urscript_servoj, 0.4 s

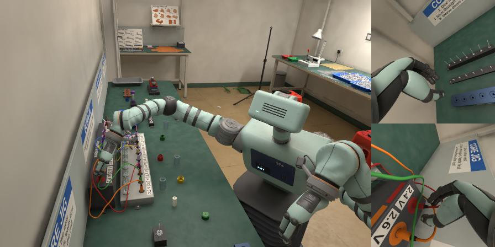R joints 109 96 -78 85 114 -57 -22, 680 -446 159, 34 -37 -86, 73 68 0, 28, tips 12 20 104, 20 59 105, 6 63 105. L joints 103 67 -27 103 129 -137 95, 576 207 276, 0 0 -100, -99 17 0, 22, tips 12 -22 105, 20 -56 106, 6 -56 105. Torso joints 72. Base. Camera 1047 280 747, -68 -58 -45, -67 74 5
servoj([1.9017, 1.6719, -1.3684, 1.4820, 1.9916, -0.9931, -0.3768]) # right
rq_move(166) # right
set_thumb([0.012, 0.020, 0.104]) # right
set_index([0.020, 0.059, 0.105]) # right
set_middle([0.006, 0.063, 0.105]) # right
servoj([1.8046, 1.1689, -0.4785, 1.8032, 2.2433, -2.3896, 1.6557]) # left
rq_move(187) # left
set_thumb([0.012, -0.022, 0.105]) # left
set_index([0.020, -0.056, 0.106]) # left
set_middle([0.006, -0.056, 0.105]) # left
set_torso([0.072])
set_base([0.000, 0.000, 0.0000])

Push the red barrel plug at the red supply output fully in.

servoj([1.9883, 1.6879, -1.3892, 1.5179, 2.0043, -1.0710, -0.3108]) # right
rq_move(171) # right
set_thumb([0.013, 0.020, 0.104]) # right
set_middle([0.005, 0.059, 0.105]) # right
servoj([1.7900, 1.1659, -0.4738, 1.8075, 2.2343, -2.3847, 1.6520]) # left
rq_move(185) # left
set_thumb([0.013, -0.022, 0.105]) # left
set_torso([0.074])
set_base([0.000, 0.000, -0.0001])
